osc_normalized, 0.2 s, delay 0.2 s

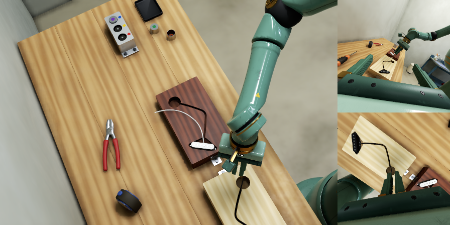R 403 -172 986, 18 18 -97, 77 -64 2, 8. L 376 190 1087, 24 -97 -7, -94 -25 24, 110. Camera 609 180 2171, -8 -45 -89, -91 40 -12

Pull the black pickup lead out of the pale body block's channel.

[-0.012, 0.013, -0.071, -0.085, 0.096, -0.029, 0.84, 0.000, 0.000, 0.000, 0.000, 0.000, 0.000, -1.00]
